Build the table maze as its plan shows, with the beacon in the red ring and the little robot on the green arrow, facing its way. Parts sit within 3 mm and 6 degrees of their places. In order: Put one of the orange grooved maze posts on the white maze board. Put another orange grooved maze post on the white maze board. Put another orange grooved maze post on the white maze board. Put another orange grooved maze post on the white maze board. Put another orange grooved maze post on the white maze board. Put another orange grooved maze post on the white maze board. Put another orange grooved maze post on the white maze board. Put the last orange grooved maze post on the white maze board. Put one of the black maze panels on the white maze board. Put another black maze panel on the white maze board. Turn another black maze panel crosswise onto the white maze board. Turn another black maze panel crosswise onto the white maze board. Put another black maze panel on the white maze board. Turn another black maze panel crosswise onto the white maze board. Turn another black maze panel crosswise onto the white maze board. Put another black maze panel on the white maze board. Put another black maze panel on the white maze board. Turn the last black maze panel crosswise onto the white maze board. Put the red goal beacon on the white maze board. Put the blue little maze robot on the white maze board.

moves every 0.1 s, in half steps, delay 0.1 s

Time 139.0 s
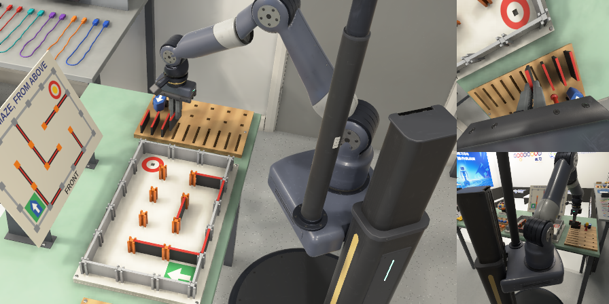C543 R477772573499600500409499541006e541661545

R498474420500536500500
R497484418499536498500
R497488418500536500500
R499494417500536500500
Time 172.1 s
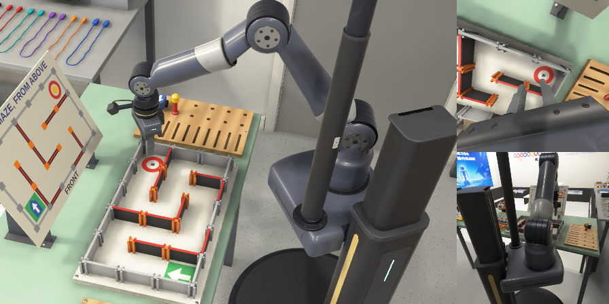C543 R462769535500600500454500589031e534664529

R521500595500464500500
R522500597502462499500
R523498596503464501500
R523498596501464502500
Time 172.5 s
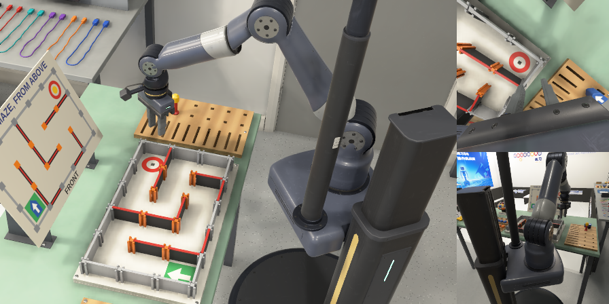C543 R467769559500600500429500571036e536664541

R522498597500462500500
R522500597500464500500
R522498597500464500500
R521498595501464502500
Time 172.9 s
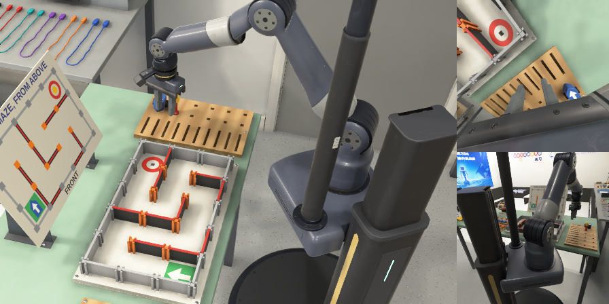C543 R471769578500600500414500551036e537666549

R522500594501464502500
R520502582502468499500
R515506562502476499500
R510506536501484502500
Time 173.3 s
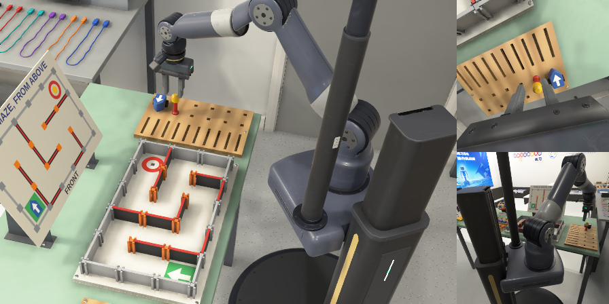C543 R475769600500600500403500525036e538670560

R506502515
hold
hold
hold
hold
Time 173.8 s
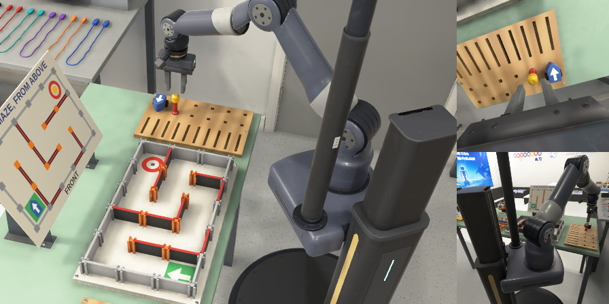C543 R476770603499600500402499520036e539671561

hold
R503496496
hold
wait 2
R502526499
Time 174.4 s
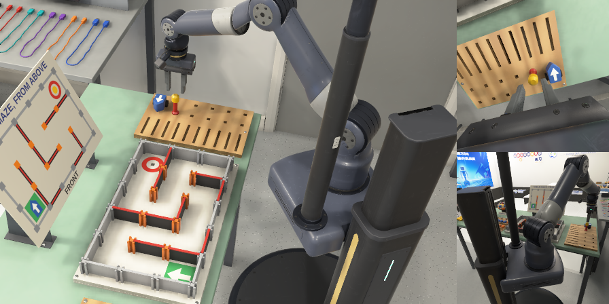C543 R476770603499600500402499520036e539671561

R502552499
R501548502
R503528501
R502510499500500500500
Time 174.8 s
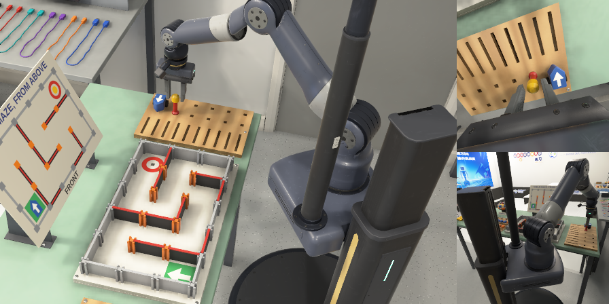C543 R476779603499600500402499520036e536675563

hold
hold
R502496499500500500464
hold
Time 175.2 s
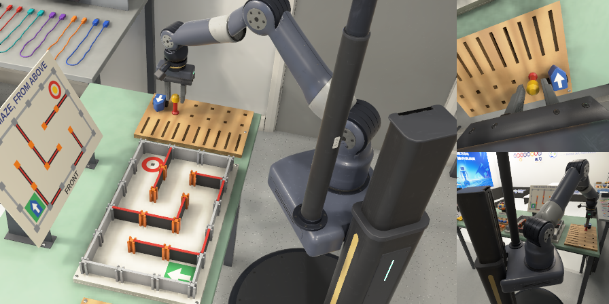C543 R476779603500600500402500520031e536675563

hold
hold
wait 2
R504478498
R502456495
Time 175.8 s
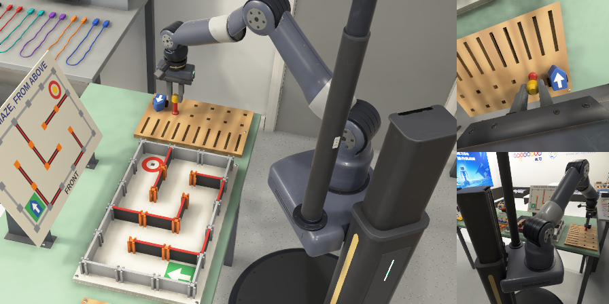C543 R476779603500600500402500520023e536674563

R499432480
R493420461
R489426436
R485446415
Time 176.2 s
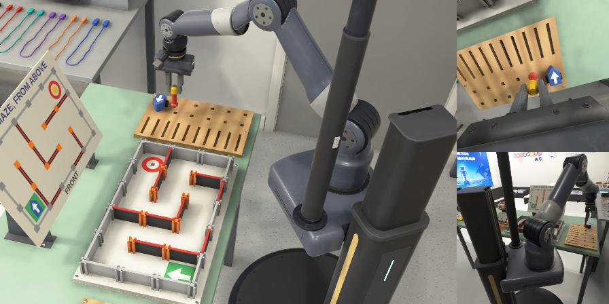C543 R475764597499600500402499521023e540666556

R483464403
R483478398
R482488397
R481494395
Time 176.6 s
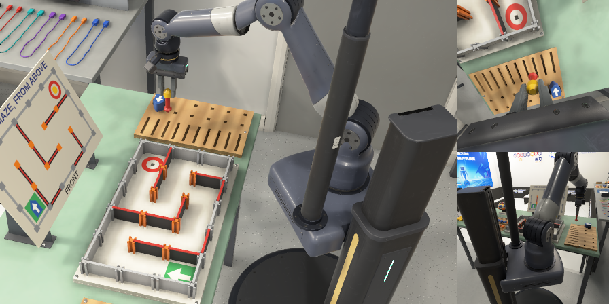C543 R470758575500600500402500520023e541661545

R481498395
R482504397
R483514403
R485526411
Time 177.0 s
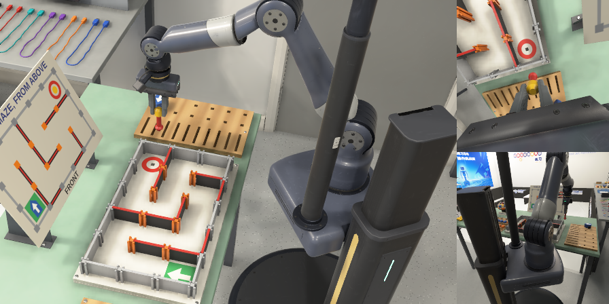C543 R466758553500600500402500521023e539660535

R490536438
R497538468
R499524489
hold
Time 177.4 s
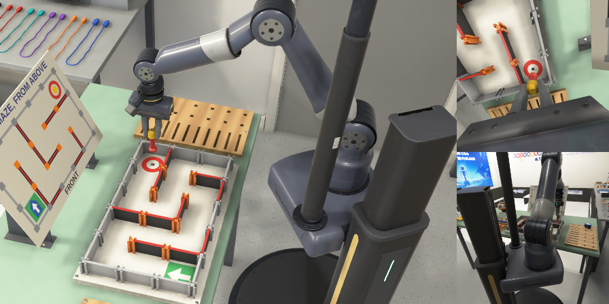C543 R464765541500600500402500521023e536662532

hold
hold
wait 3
R502498504
hold
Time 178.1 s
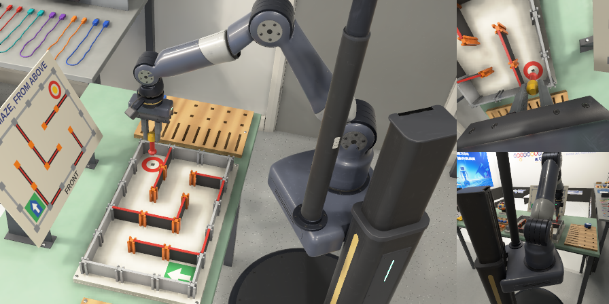C543 R464766541500600500402500520023e536663532

R503500501
hold
R502502499
R502518499
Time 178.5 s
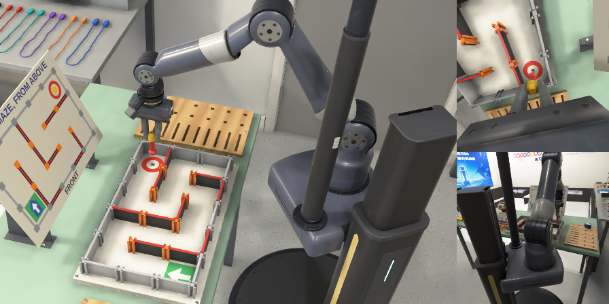C543 R464767542500600500402500520023e535663532

R502536499
R502540499
R502534499
R502526499
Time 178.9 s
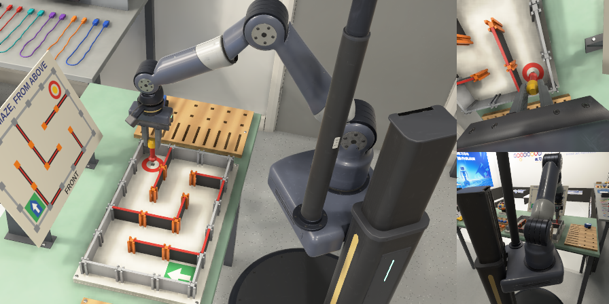C543 R464774541500600500402500520023e532666532

R502522499
R502518499
R502514499
R503508501500500500500
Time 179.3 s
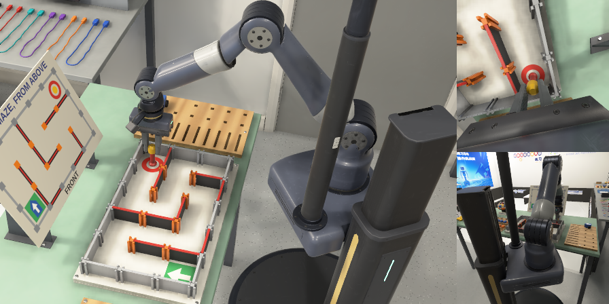C543 R464779541500600500402500520023e530668532

R503502501
hold
hold
R503502501500500500514
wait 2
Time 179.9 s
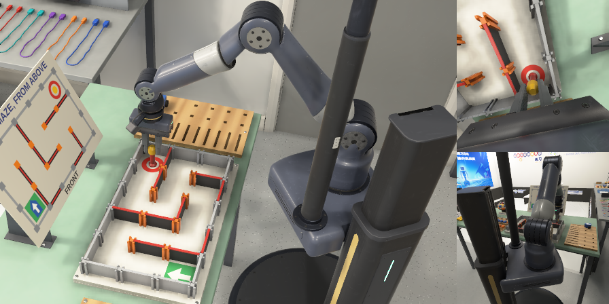C543 R464779541499600500402500520024e530668532

hold
R502488499
R502470499
R501450506
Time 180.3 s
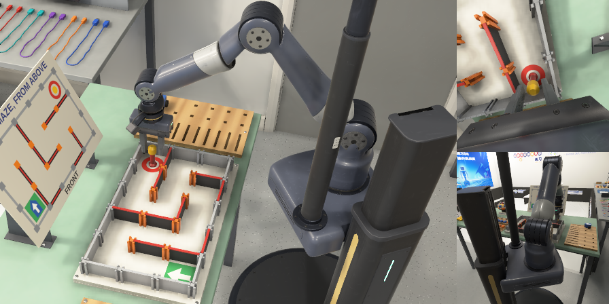C543 R464779541500600500402500520037e530668532

R501434520
R501442545500500500504
R501466574
R502490594500500500503
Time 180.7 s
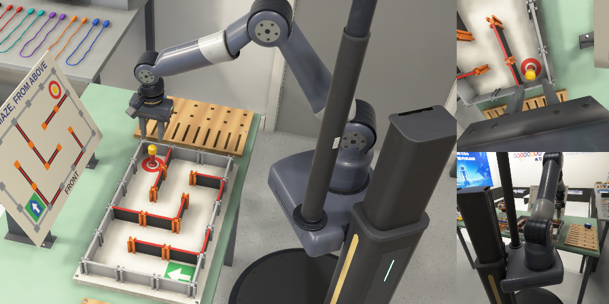C543 R463767546499600500402499520041e535664534

R501498601
R501498601502502499500
R500498599
R502500598500500500505
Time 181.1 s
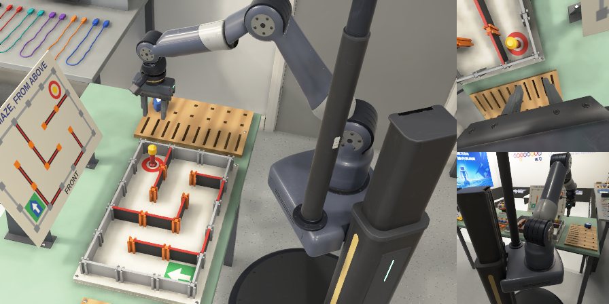C543 R463765568500600500402500521044e534667544

R502502598
R502506598
R501514597501502502500
R501528592
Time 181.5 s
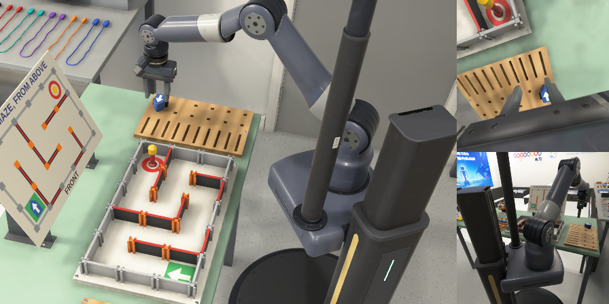C543 R463766589500600500402500521049e533673555

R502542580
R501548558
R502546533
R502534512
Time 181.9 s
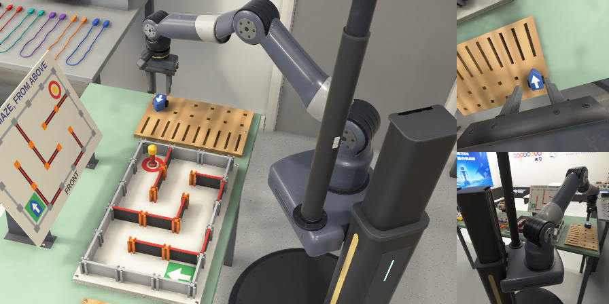C543 R463775607500600499402500522049e530684565

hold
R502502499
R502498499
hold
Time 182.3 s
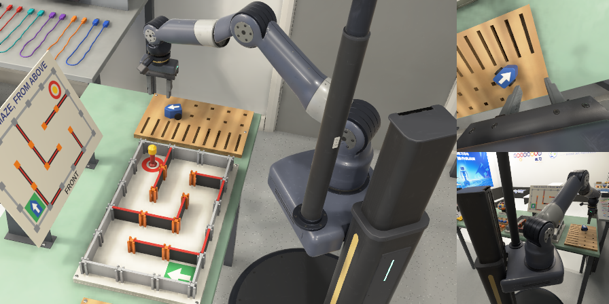C543 R463780608499600500402499522049e529687566

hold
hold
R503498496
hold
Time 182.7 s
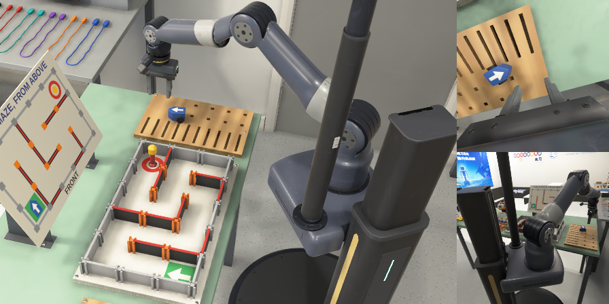C543 R463779608499600500402499522049e529687566

hold
hold
R506494495500516500500
R512492489500530500500
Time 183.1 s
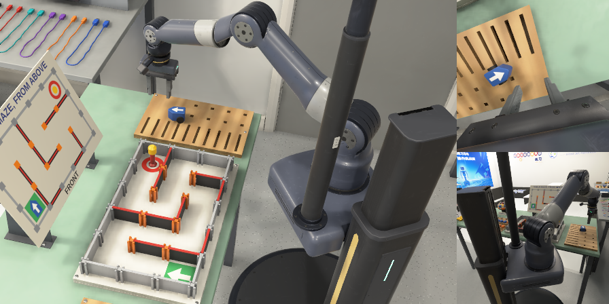C543 R463779608499600500404499526049e529686566

R516492487500536500500
R516494487500536500500
R516496487500536500500
R516496487500536500500
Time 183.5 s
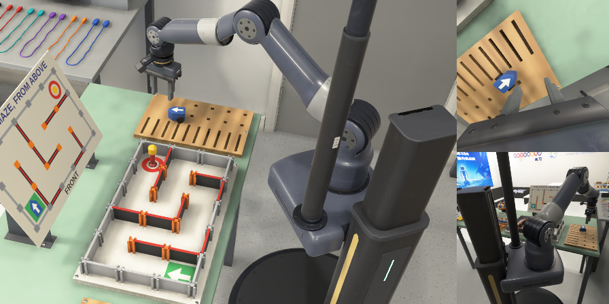C543 R466778605499600500414499551049e531682565

R516496487500536500500
R516496487500536500500
R516496487500534500500
R516498487500534500500
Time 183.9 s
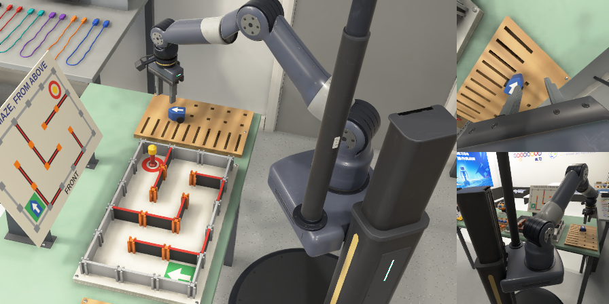C543 R469778603499600500431499573049e533678563

R516498487500536500500
R516498487500536500500
R515500485500536500500
R515498485500536500500
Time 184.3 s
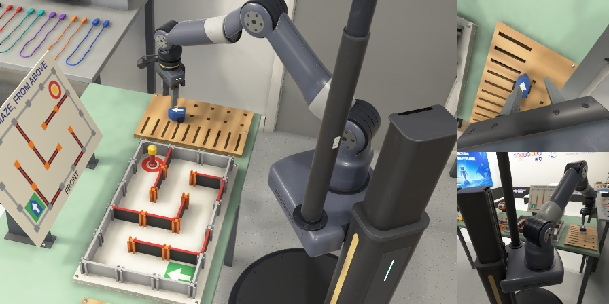C543 R472778600499600500453500588049e534676562

R516498487500534500500
R517500489500534500500
R516500487500536500500
R516500487500536500500
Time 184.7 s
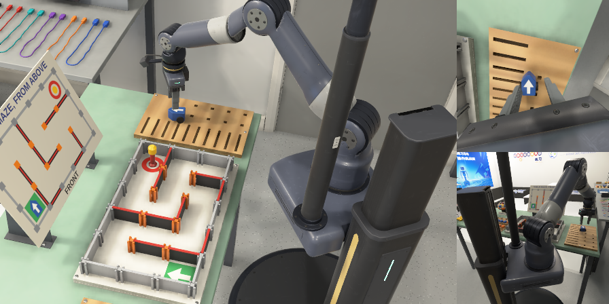C543 R475778597499600500479500598049e536673560

R516502487500536500500
R515504490500534500500
R508502494500520500500
hold
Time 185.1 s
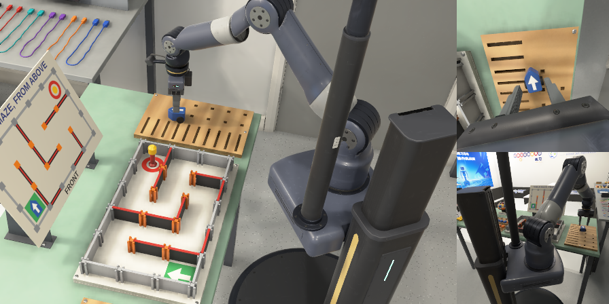C543 R477779595499600500501500600049e537671559

hold
hold
R503512501500502500500
R503526501500504500500
R503528501
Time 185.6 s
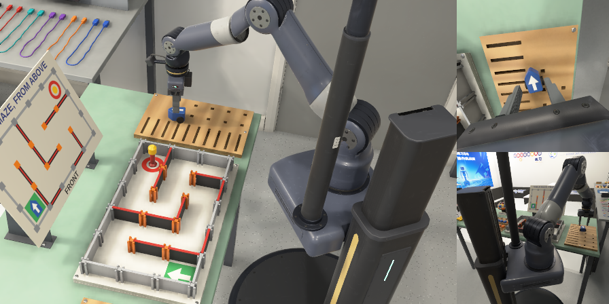C543 R477781595500600500502500600049e536673560

R502522499
R502510499
R504502498
hold
